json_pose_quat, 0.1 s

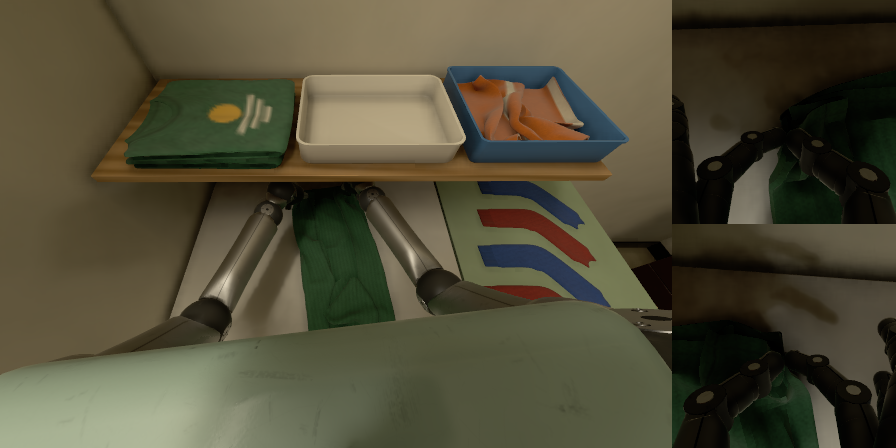R 698 -141 814, 55 -4 -83, 2 -100 7, 0, tips 0 -9 145, 23 78 145, 0 8 148, -23 81 144. L 682 84 814, 58 -6 -81, -19 -98 -6, 0, tips 0 11 144, 23 -84 143, 0 -6 146, -23 -86 142. Base. Head -6 59. Camera 123 -8 1510, 51 -6 -86, -11 -99 0
{"right": {"position": [0.698, -0.141, 0.814], "rotation": [0.029, 0.957, 0.021, 0.287], "gripper": 0.000, "thumb": [0.000, -0.009, 0.145], "index": [0.023, 0.078, 0.145], "middle": [0.000, 0.008, 0.148], "ring": [-0.023, 0.081, 0.144]}, "left": {"position": [0.682, 0.084, 0.814], "rotation": [0.001, -0.947, 0.100, -0.305], "gripper": 0.000, "thumb": [0.000, 0.011, 0.144], "index": [0.023, -0.084, 0.143], "middle": [0.000, -0.006, 0.146], "ring": [-0.023, -0.086, 0.142]}, "base": [0.000, 0.000, 0.000], "head": [-0.110, 1.026]}

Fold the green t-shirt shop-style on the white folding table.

{"right": {"position": [0.691, -0.144, 0.817], "rotation": [0.021, 0.952, 0.018, 0.304], "thumb": [0.000, 0.023, 0.123], "middle": [0.000, -0.039, 0.108], "ring": [-0.023, 0.078, 0.145]}, "left": {"position": [0.676, 0.083, 0.817], "rotation": [-0.001, -0.945, 0.092, -0.314], "thumb": [0.000, -0.020, 0.124], "index": [0.023, -0.089, 0.140], "middle": [0.000, 0.038, 0.110], "ring": [-0.023, -0.087, 0.141]}}
